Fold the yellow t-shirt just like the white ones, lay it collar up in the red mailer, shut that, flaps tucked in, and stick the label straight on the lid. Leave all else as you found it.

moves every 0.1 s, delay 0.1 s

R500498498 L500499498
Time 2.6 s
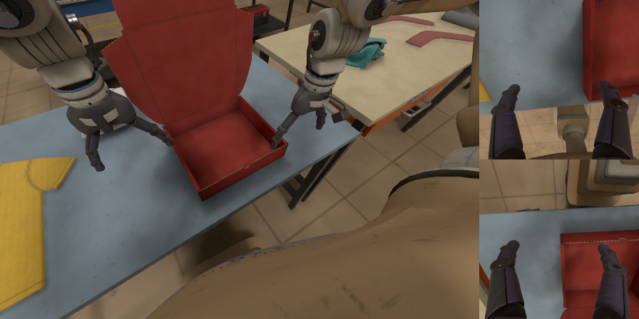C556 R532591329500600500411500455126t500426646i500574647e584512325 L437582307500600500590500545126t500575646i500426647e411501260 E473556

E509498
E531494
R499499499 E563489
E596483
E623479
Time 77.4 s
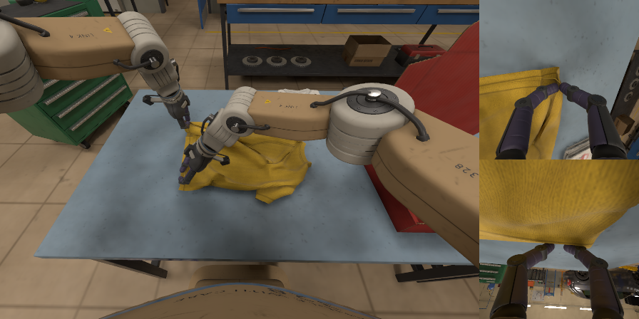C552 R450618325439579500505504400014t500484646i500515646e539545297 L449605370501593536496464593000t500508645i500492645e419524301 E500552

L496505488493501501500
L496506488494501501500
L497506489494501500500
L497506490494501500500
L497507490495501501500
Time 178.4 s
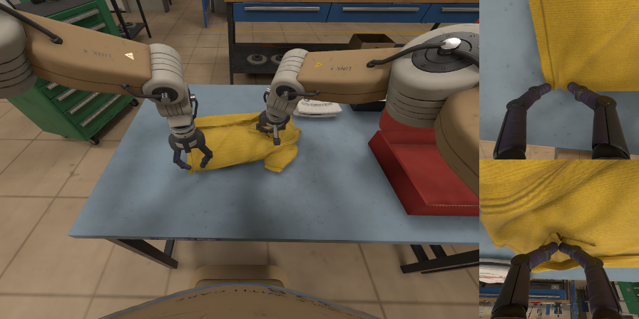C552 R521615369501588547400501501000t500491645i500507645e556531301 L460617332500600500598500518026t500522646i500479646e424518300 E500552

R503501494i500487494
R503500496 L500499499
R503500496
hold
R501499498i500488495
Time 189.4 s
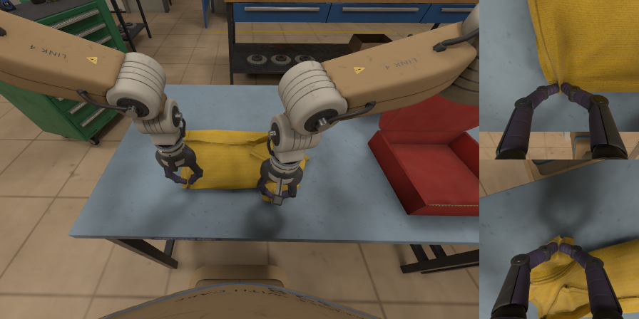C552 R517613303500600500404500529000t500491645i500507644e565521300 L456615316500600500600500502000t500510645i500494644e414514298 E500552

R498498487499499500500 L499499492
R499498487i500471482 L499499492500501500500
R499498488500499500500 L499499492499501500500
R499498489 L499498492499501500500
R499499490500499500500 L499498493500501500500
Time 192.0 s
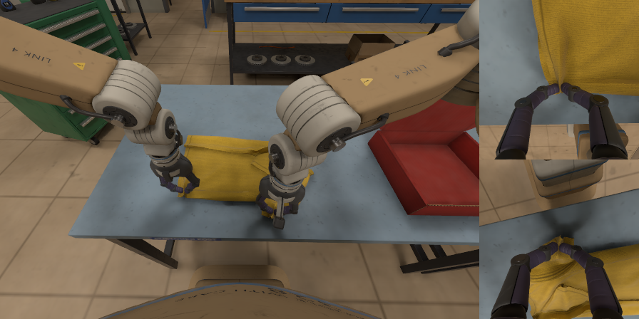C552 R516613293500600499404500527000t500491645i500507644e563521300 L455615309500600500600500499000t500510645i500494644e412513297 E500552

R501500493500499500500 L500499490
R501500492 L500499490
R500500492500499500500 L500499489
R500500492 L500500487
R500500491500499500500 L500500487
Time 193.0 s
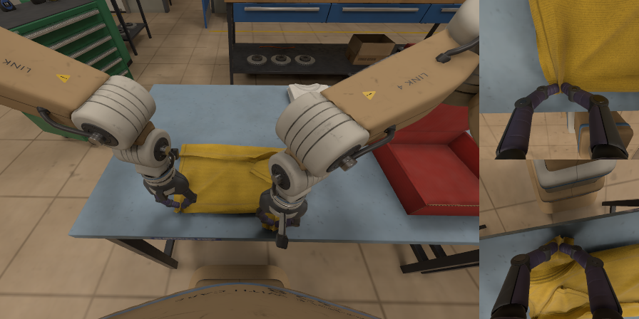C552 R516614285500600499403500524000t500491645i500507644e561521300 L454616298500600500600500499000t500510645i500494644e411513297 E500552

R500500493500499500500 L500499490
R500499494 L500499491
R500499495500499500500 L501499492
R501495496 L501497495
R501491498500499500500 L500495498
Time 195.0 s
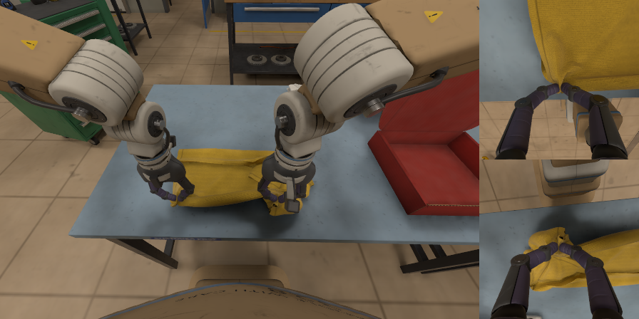C552 R516596297500600499401500515000t500491645i500507644e566505295 L454606301500600493600500498000t500510645i500494644e409506294 E500552

R501493519 L500495509
R501495520500498500500 L500496510499500501500
R500496520 L501497511
R501498520501498500500 L501498511499500500500
R501499520 L500499510
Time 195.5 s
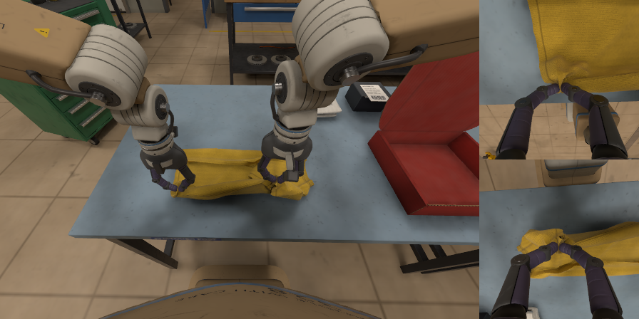C552 R516593308500600499401500512000t500491645i500507644e565505294 L454604307500600491600500498000t500510645i500494644e411507294 E500552

R500501519501498500500 L500500510499500500500
R500503519 L501500510498500500500
R501505519500499500500 L501501510
R501506518501498500500 L500503509499500500500
R500507516501498500500 L500503508
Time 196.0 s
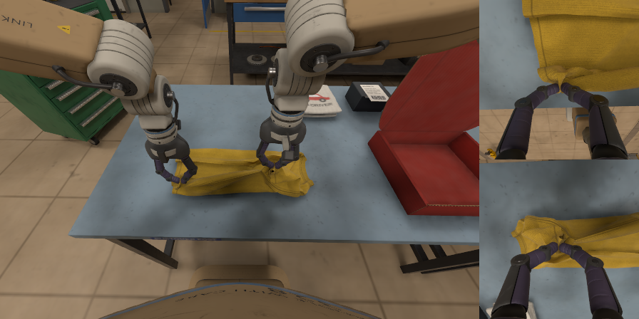C552 R516596320500600499400500508000t500491645i500507644e562508295 L454606314500599488600500498000t500510645i500494644e413508296 E500552

R500508514 L500503507499500500500
R501509513501499500500e492506502 L501504506
R501510512501498500500 L501505506499500500500
R501510510 L500504505
R500510509501499501500 L500504504
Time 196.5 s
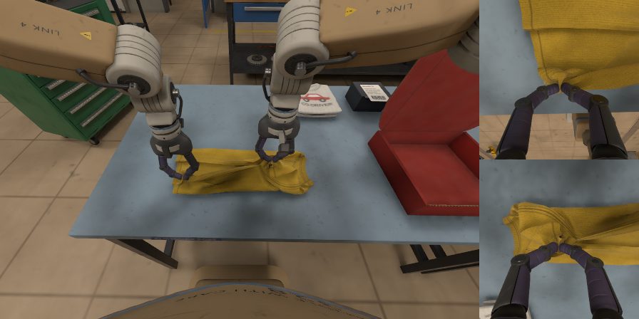C552 R517601327500600499400500505000t500491645i500507644e558512297 L454608318500599486600500498000t500510645i500494644e416511297 E500552

R500510507501498500500 L501505503499500500500i500527483
R501510505 L501505503
R501510504500499500500 L500505502
R501510503 L500505501499500500500
R500510502501499500500 L500504501
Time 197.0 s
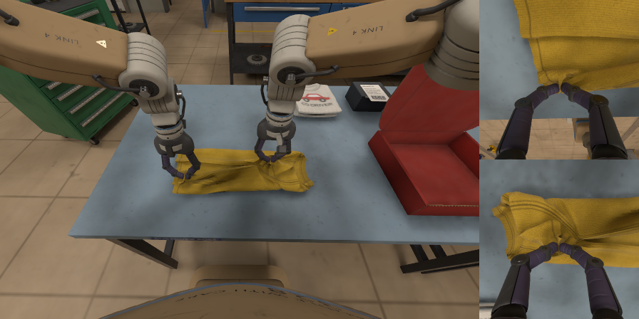C552 R517607331500600499400500503000t500491645i500507644e556516298 L455612319500599484600500499000t500510645i500494644e418514298 E500552

R500509501501499500500 L500504500
R501508500500499500500 L500504499500500500500
R501507499500499501500 L500503499499500500500
R500504499
hold
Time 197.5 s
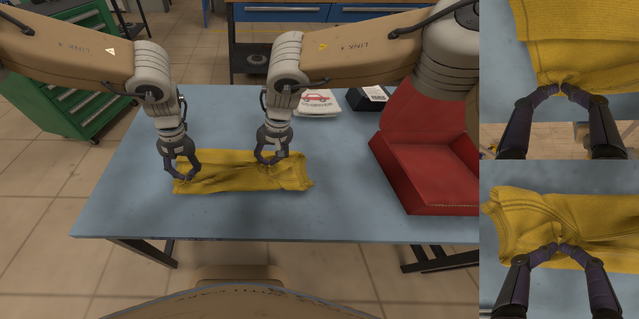C552 R517612332500600500400500501000t500491645i500507644e556519299 L455614320500598483600500498000t500510645i500494644e419516299 E500552

L500499499
hold
hold
R501494497 L500496497
R501489495 L500494496501500500500
R500486493 L500492495
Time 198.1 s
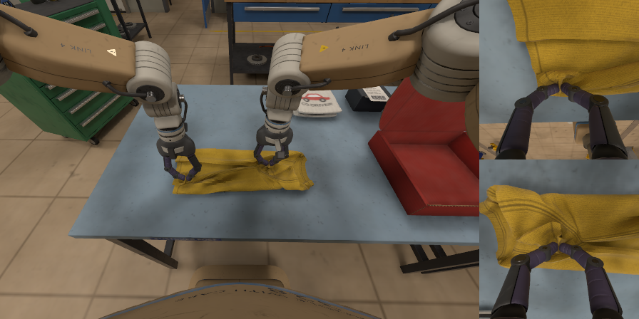C552 R517611331500600500400500501000t500491645i500507644e556518299 L455614319500599483600500498000t500510645i500494644e418515299 E500552

R500485492 L500492494501500500500
R500485490 L501492494502500500500
R500485489 L500491493
R500485488 L500491492501500500500
R501484486 L500492491501500500500
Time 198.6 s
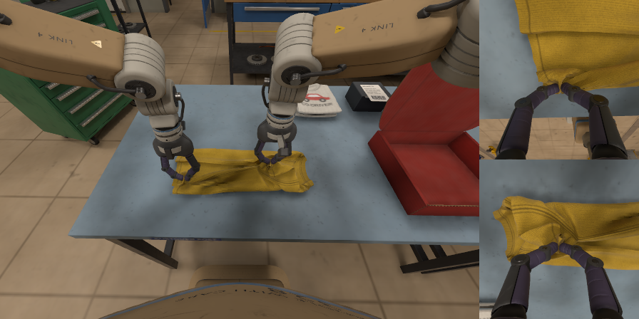C552 R516603326499600500400499501000t500491645i500507644e559513297 L454609317500599486600500499000t500510645i500494644e415512297 E500552

R500484484 L500492490501500500500
R500484482 L500492490502500500500
R500486481 L501493489
R500489480 L501494488501500500500
R500493480 L500496488
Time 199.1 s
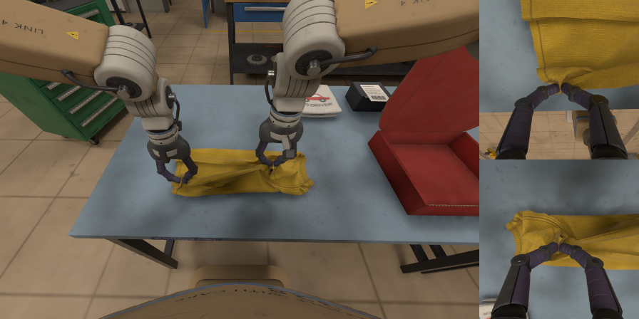C552 R516596318499600500400499501000t500491645i500507644e563507295 L455606312500599488600500499000t500510645i500494644e412509296 E500552

R500496481 L500498489
R500498481 L500499489
R500499481 L500499490501500500500
R500499482 L500499490
R501499484 L500500491
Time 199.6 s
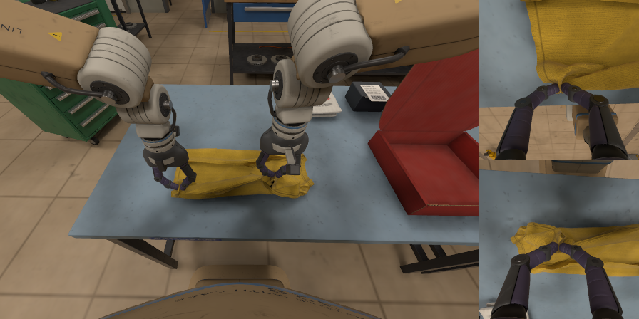C552 R516595308500600500400500501000t500491645i500507644e566507295 L454606307500599490600500499000t500510645i500494644e410508295 E500552

R501500485 L500501492
R500500487 L500501493
R500500496498500500500 L501499498498500500500
R500499505 L501498502497500500500
R501499509497500500500 L500498505497500500500
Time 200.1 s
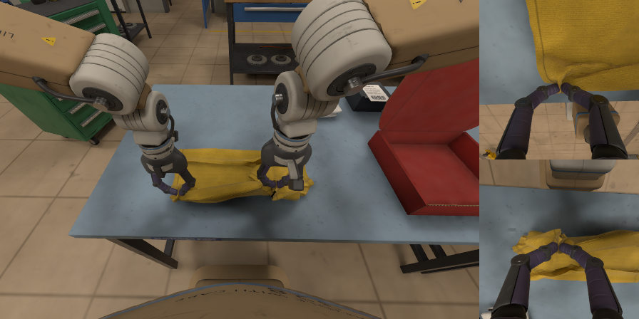C552 R516595304500600498400500501000t500491645i500507644e566507295 L454607305500599487600500499000t500510645i500494644e410509295 E500552

R501500510497500500500 L500498506497500500500
R500500511497500500500 L500498507496500500500
R500500513497500500500 L500498508495500501500
R501502513497500500500 L500499508495500501500
R501504513496500500500 L501500508495500500500
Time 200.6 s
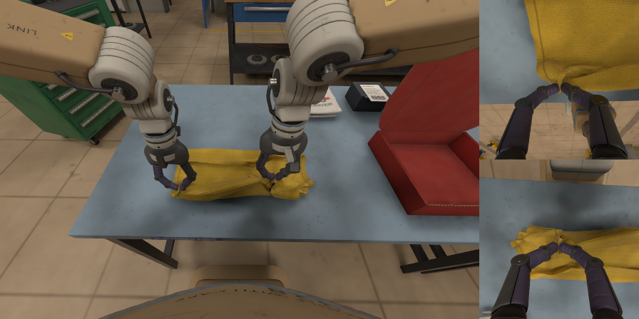C552 R516596310500600492400500502000t500491645i500507644e564509296 L454606309500598480600500499000t500510645i500494644e414510297 E500552

R501506512496500500500 L501501508495500500500
R501509513497500500500 L500501508495500500500
R501511512497500500500 L500502508495500500500
R501511510496500500500 L500504508496500500500
R500511509496500500500 L501505507496501500500
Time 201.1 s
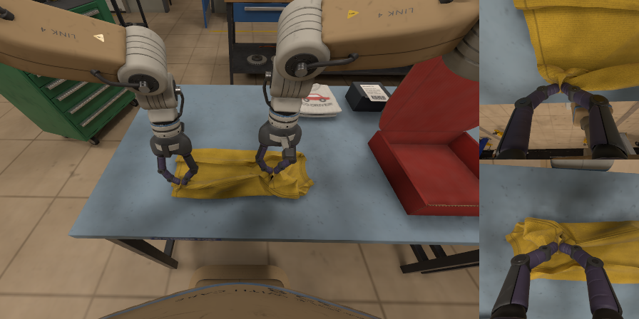C552 R516601317500599484400500501000t500491645i500507644e558514298 L454608313500596471600500499000t500510645i500494644e420514298 E500552

R501511508497500500500 L500504507495500500500
R501511506498500500500 L500505506495500501500
R501510505498500500500 L501506505496500501500
R501510504498500500500 L501506504497500500500
R500510503 L500507503497500500500
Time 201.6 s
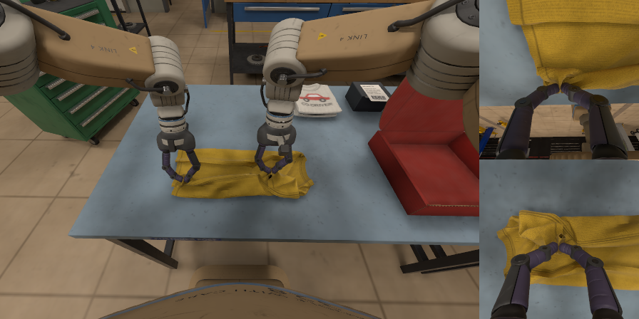C552 R516608322500597478400500501000t500491645i500507644e552520299 L455612318499592462600500499000t500510645i500494644e428519300 E500552

R500509501499500500500 L500507502497500500500
R501508501498500500500 L500506502497500500500
R501504500
hold
hold
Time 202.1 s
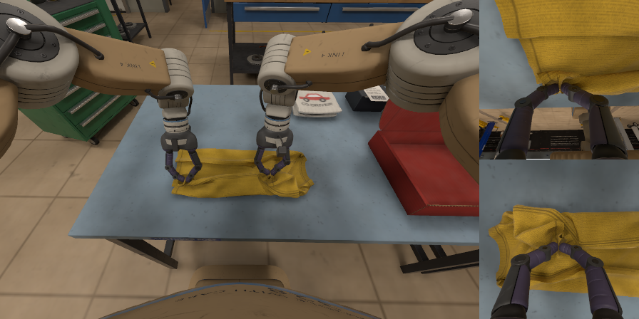C552 R516612323500597475400500501000t500491645i500507644e550523299 L454614319499591458600500499000t500510645i500494644e433523300 E500552

hold
hold
hold
Re496497498
Re498492498
R501498498499500500500
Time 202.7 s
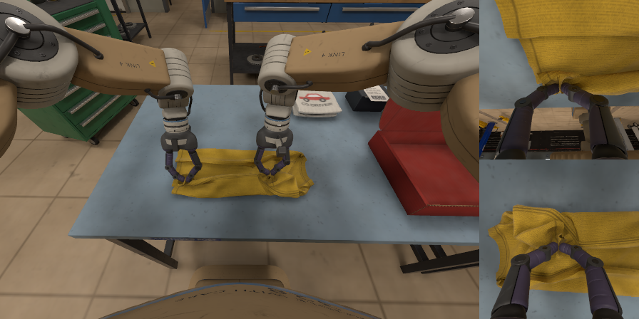C552 R516612323500597476400500501000t500491645i500507644e549521298 L455614319499591458600500499000t500510645i500494644e433523300 E500552

R501496499497500500500 L500497499499500500500
R501494499495500500500 L500495500498500500500
R501493500494500500500 L500493500498500500500
R500492500493500500500 L500493499497500500500
R500492499494500500500 L500494499e513509499
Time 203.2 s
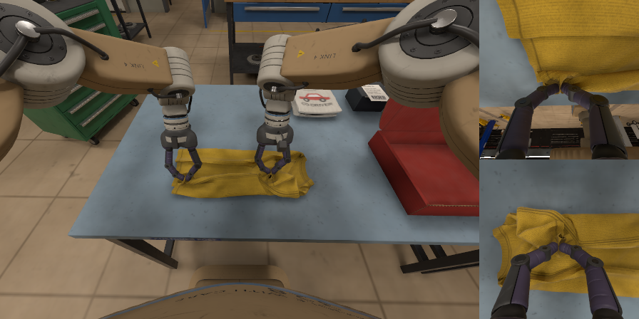C552 R517609324500594466400500501000t500491645i500507644e543522297 L455612319499589454600500499000t500510645i500494644e436523300 E500552

R500493499495500501500t500520489i500472483 L500495500498500500500t500480489i500526484e513510500
R501495500t500511494i500483491 Lt500488494i500516492e513512499
R501497500t500497499i500502499 L500498499t500503499i500497500
Rt500487501i500514502 L501499499501500500500t500512501i500485503
Rt500486502i500517503 L500499499t500513502i500482503
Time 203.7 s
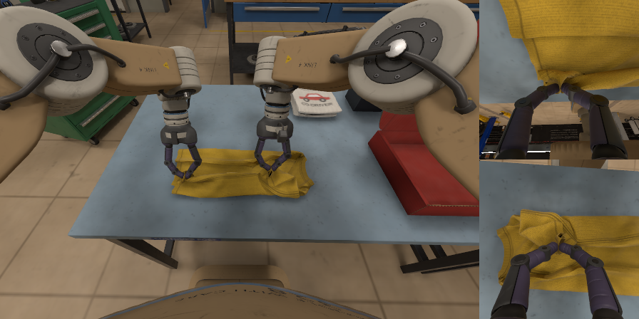C552 R516607324499593462400499501005t500487644i500509644e539524296 L455611320500588453600500499006t500514644i500491644e439526300 E500552

Rt500488502i500515503 Lt500510502i500485503
Rt500496501i500506501 Lt500503501i500494501
hold
Rt500501500
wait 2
R501498497
hold
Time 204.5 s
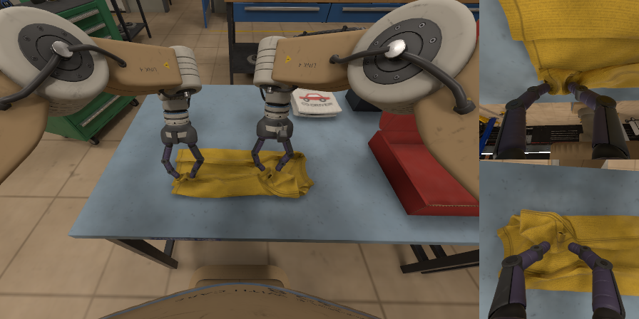C552 R516607324499593462400500501029t500477646i500523647e539524296 L455611321499589454600500499028t500523646i500478647e440526300 E500552

hold
R501499498502500500500t500498500i500502500 L501499501502500500500t500502500i500498500
R501498499504500499500t500497500 L501500505503500500500t500503500
R501497499506500500500i500502500 L500500508505500500500i500498500
R501497499507500500500 L499500509506500500500
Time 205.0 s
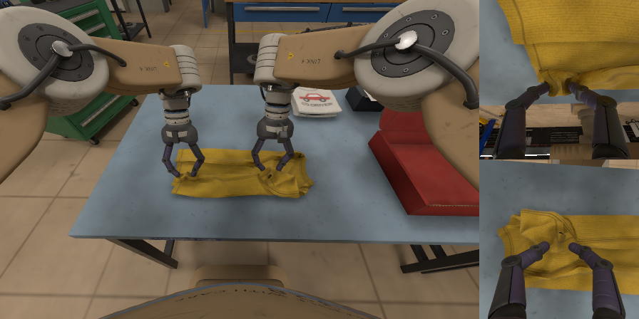C552 R517607325500594467400500501033t500475646i500524647e542521297 L455611324499590457600500499033t500525646i500476647e440526300 E500552

R501497499507500500500i500501500 L500499508507500500500i500499500
R501496499507500499500 L500498507507500500500
R501495498508500499500 L500497506508500500500
R500494497509500500500 L501496506508500500500
R499493497509500500500 L501495506509500500500
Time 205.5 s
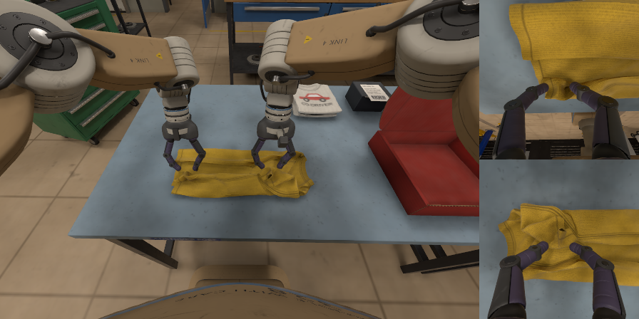C552 R517605325501598480400501501034t500474646i500525647e551516297 L455611328499595468600500498034t500526646i500475647e435523300 E500552

R499493496509500500500 L501495505509500500500
R498492495510500500500 L502494506508500500500
R497491493510500500500 L504492507508500500500
R496491492509500500500 L507491507508500500500
R495490492509500500500 L510491506508500500500
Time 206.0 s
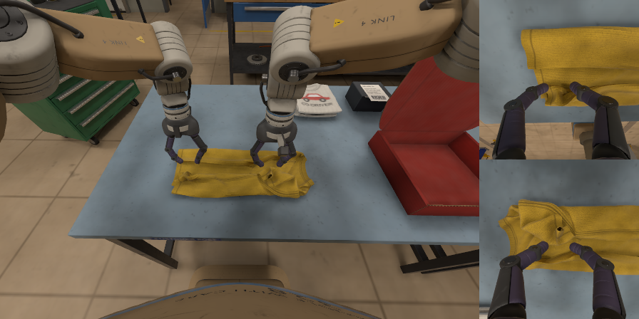C552 R515602323501600498400501501034t500474646i500525647e558511296 L456609333499599483600500499034t500526646i500475647e429519300 E500552

R494491491510499500500 L513490506508500500500
R493492490509500500500 L514489505507500499500
R492493490509500500500 L517488505507500499500
R491494490508500500500 L518487505507500500500
R489494489508500500500 L519487504506500500500
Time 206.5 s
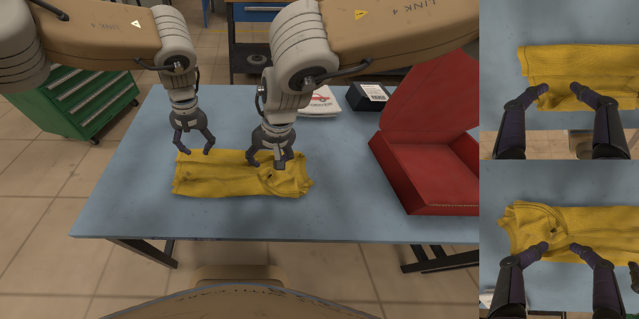C552 R511598319501599517400501501034t500474646i500525647e558507295 L466603338500600498600500499034t500526646i500475647e432515298 E500552

R486495489507500500500 L518488503506500500500
R484496489506500500500e484495495 L518488503506500500500
R484496489506500500500 L517488503505500500500
R486496490506500500500 L515489503504500500500
R488497491505500500500 L514491502504500500500
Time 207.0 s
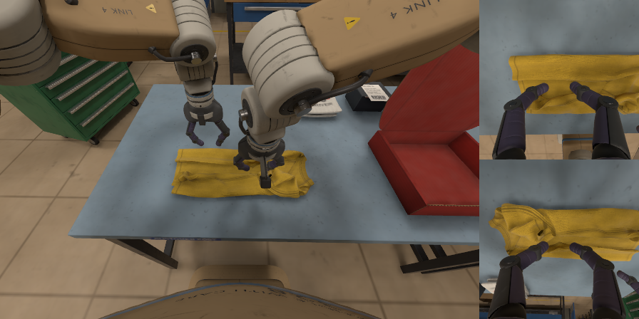C552 R503596315501596528400501501034t500474646i500525647e549504292 L474597341500600507600500499034t500526646i500475647e439512296 E500552

R492498494 L508494500
hold
R500499499 L500499499
hold
hold
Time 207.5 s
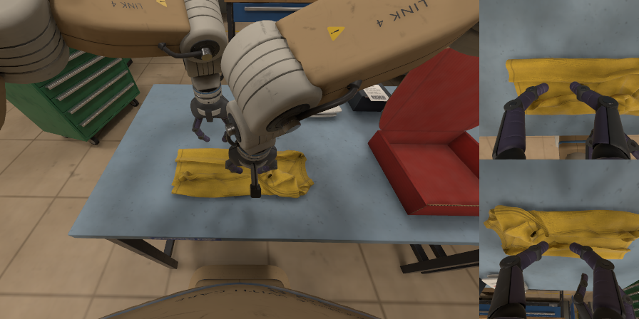C552 R501596313501595531400501501034t500474646i500525647e547504291 L477596341500600510600500499034t500526646i500475647e440512296 E500552

hold
hold
R500499500
hold
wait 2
R502498498500496499500t500503499i500495499
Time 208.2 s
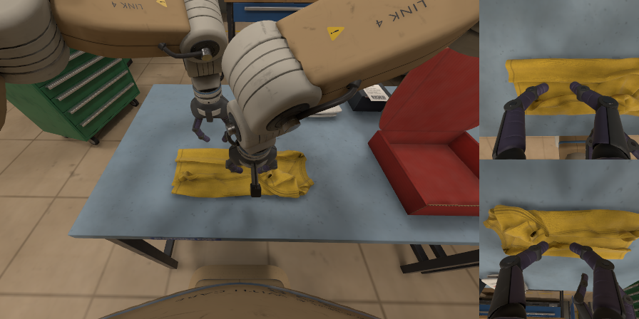C552 R501596313501595531400501501034t500474646i500525647e547504291 L477596341500600510600500499034t500526646i500475647e440512296 E500552

R505499497501492498500t500511497i500484495
R507499497501489497500t500505499i500493498
R507499498501488496500t500512496i500483494
R508500498500487495500t500497502i500506503
R509500497500487495500
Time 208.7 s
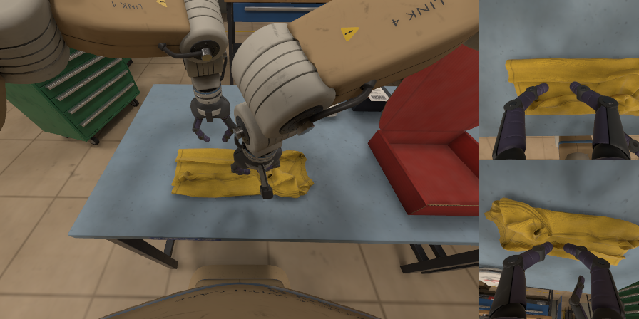C552 R504596313501595532402506484009t500485643i500511643e549502291 L477596341500600510600500499034t500526646i500475647e440512296 E500552

R509500497501486495500
R509500497501484494500
R509501497501483494500t500499500e505496499
R509501497501483494500e505496499
R509501497501483494500e506498500
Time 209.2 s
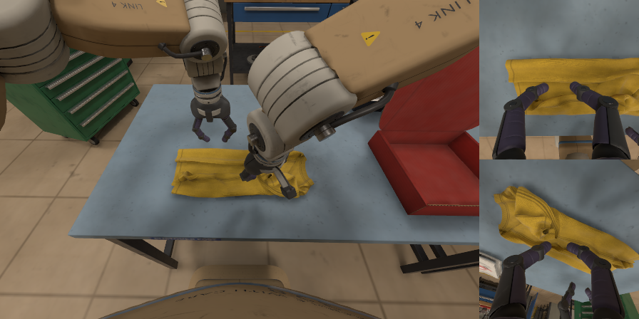C552 R509597312501594534413517453025t500479646i500520647e552501291 L477596341500600510600500499034t500526646i500475647e440512296 E500552

R509501498500482494500e507499500
R509501498500482494500
R509501498500483494500
R508502498500483493500
R508502498500482493500
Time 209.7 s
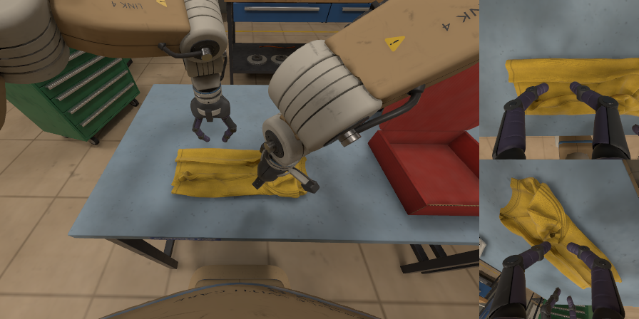C552 R513598311501594534433526430025t500479646i500521647e555500291 L477595341500600510600500499034t500526646i500475647e440512296 E500552

R507502498500483494500
R507502498500484495500
R506502498500485495500
R506502498500486494500
R505501499500488495500
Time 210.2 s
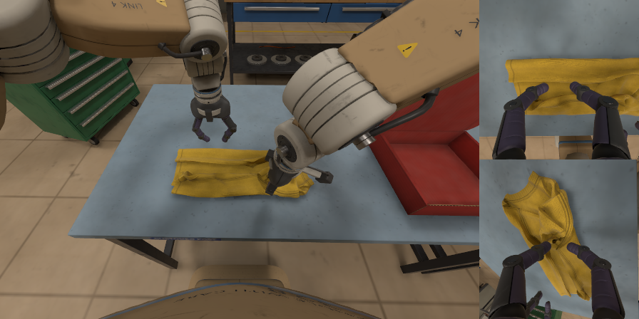C552 R517600311500594534461531413025t500479646i500521647e558500291 L477595341500600510600500499034t500526646i500475647e440512296 E500552

R504501499500488496500
R504502499500489496500
R503502498500491496500
R502500498500495498500
hold
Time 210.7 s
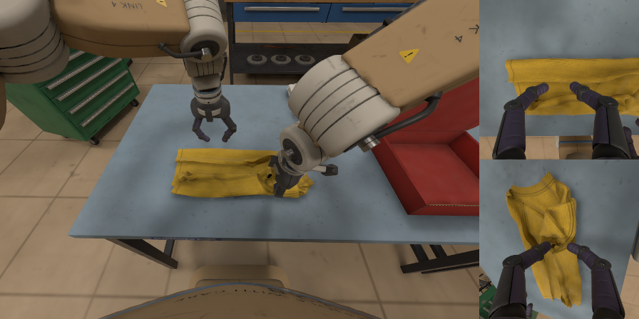C552 R519601311501594534481533408025t500479646i500521647e559500291 L477596341500600510600500499034t500526646i500475647e440512296 E500552

hold
hold
hold
R499499501499498500500
R498500503498497499500e502500501
R499501505497496499500
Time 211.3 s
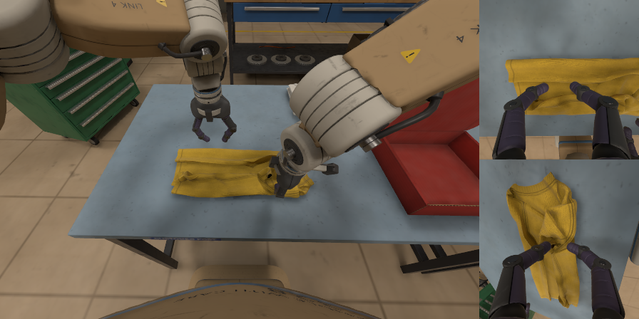C552 R519602311500595532484532407025t500479646i500521647e559500291 L477596341500600510600500499034t500526646i500475647e440512296 E500552

R499502505496495499500
R499504504496494499500
R498506504496494498500
R498508503495494498500
R499509502496494499500
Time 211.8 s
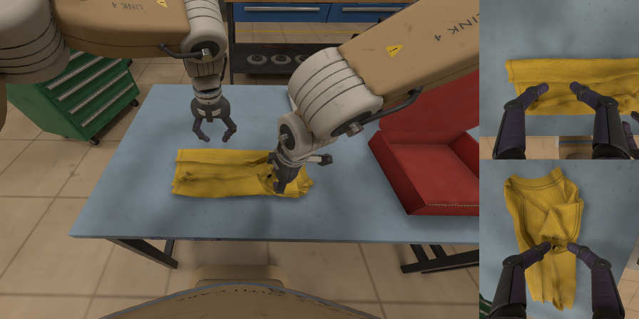C552 R518605314500597524495524403025t500479646i500521647e560503293 L477596341500600510600500499034t500526646i500475647e440512296 E500552

R500510501497496499500
R500511499
R500512499
R500511498
R500506498
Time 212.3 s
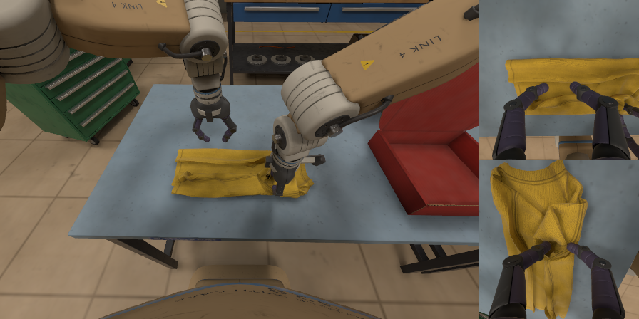C552 R519612314501598521499521402025t500479646i500521647e560509296 L477596341500600510600500499034t500526646i500475647e440512296 E500552

hold
R500499499
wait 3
Rt500503499i500496498
Rt500507498i500489497
Rt500511496i500484494
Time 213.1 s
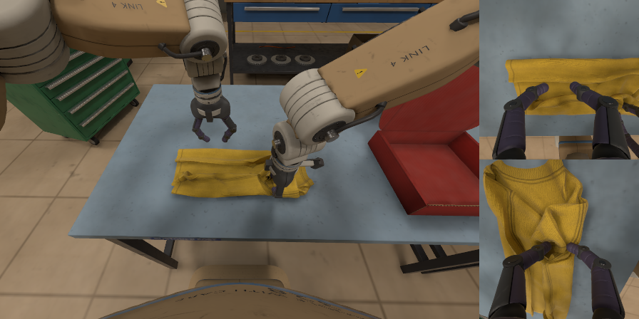C552 R519612314500598521499521402019t500481645i500517645e560509296 L477596341500600510600500499034t500526646i500475647e440512296 E500552

Rt500509497i500486495
Rt500507498i500490497
hold
Rt500504499i500495499
Rt500505499i500494498
Rt500506499
Ri500493497
Rt500506498i500492497
Rt500507498i500491497
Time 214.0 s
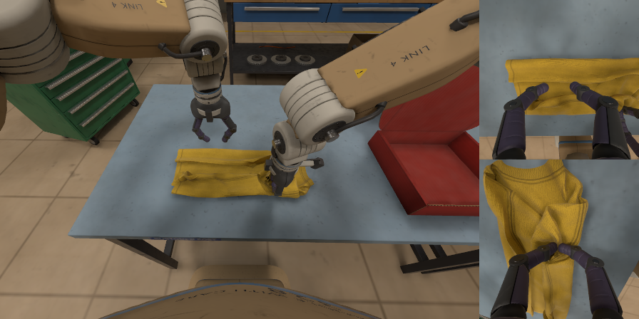C552 R519612314500598521499521402000t500490645i500506644e560509296 L477596341500600510600500499034t500526646i500475647e440512296 E500552

hold
Rt500507497
R499498499t500508497i500490496
R499495499
R500493499i500489496
R500492499
R500492499t500509496i500489495
R500492499i500489495
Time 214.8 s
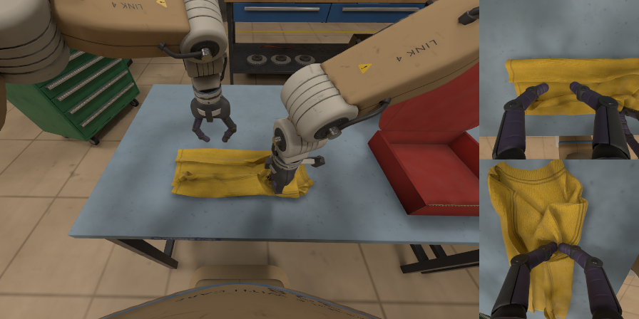C552 R518610314500598521499521402000t500490645i500506644e560507295 L477596341500600510600500499034t500526646i500475647e440512296 E500552

R500495499
R500497499
hold
hold
hold
R500496501499500500500
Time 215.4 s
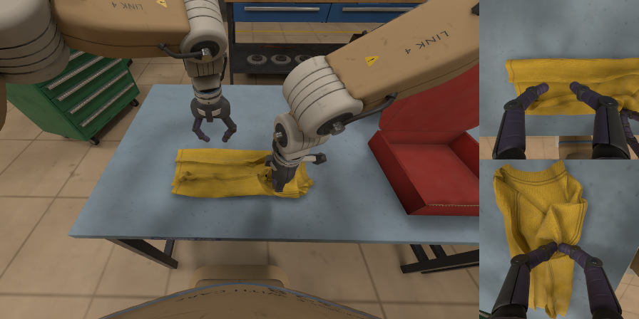C552 R518608315500598521499521402000t500490645i500506644e560506295 L477596341500600510600500499034t500526646i500475647e440512296 E500552

R500494503498500500500
R499492505498499500500
R499491506498500500500
R499492507498500500500
R500493509497500500500
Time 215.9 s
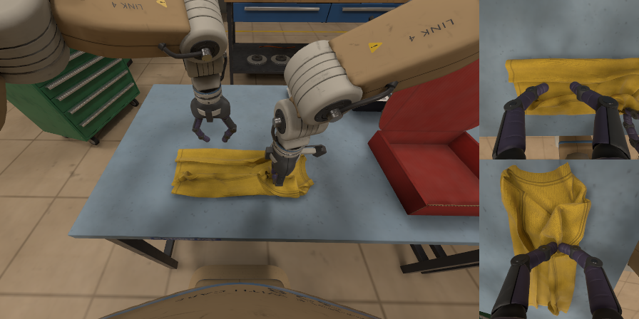C552 R518605318500598517499517402000t500490645i500506644e562505294 L477596341500600510600500499034t500526646i500475647e440512296 E500552

R500495510497500500500
R500497510497500500500
R500499511496500500500
R500500512496500500500
R500501513496500500500
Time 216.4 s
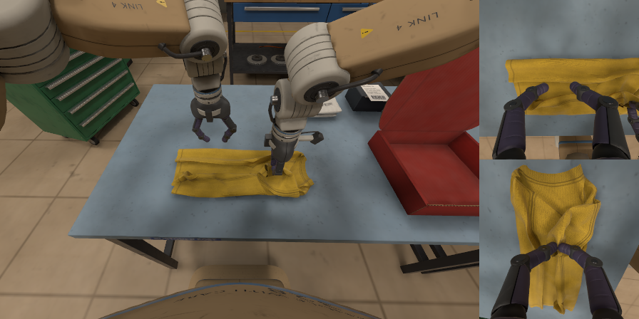C552 R518604324500599510499510401000t500490645i500506644e561507295 L477596341500600510600500499034t500526646i500475647e440512296 E500552

R500501513496500500500
R500502512497500500500
R499502511497500500500
R500503510496500500500
R500504509496500500500
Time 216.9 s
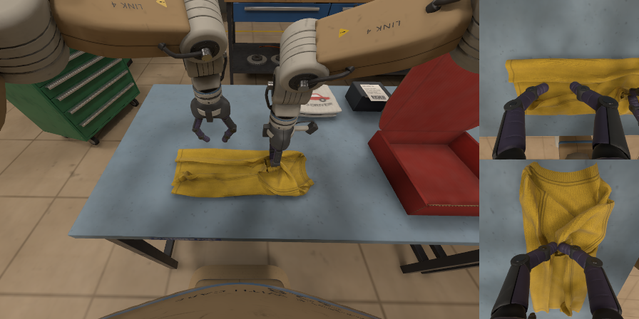C552 R518606331500600502499502400000t500490645i500506644e557511296 L477596341500600510600500499034t500526646i500475647e440512296 E500552

R500505508497500500500
R500506507497500500500
R500506506498500500500
R499507504498500500500
R500506503498500500500e492515503
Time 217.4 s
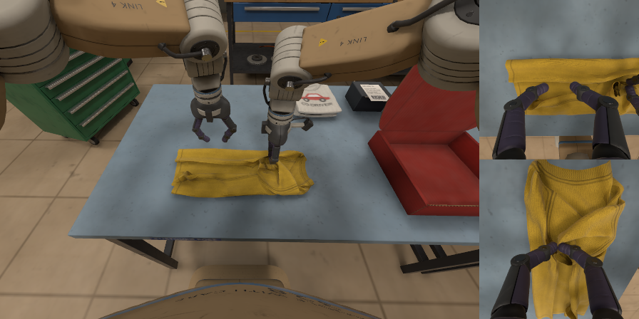C552 R518611335500600496499496400000t500490645i500506645e552516298 L477596341500600510600500499034t500526646i500475647e440512296 E500552

R500506503498500500500e492516503
Re494512502
hold
hold
hold
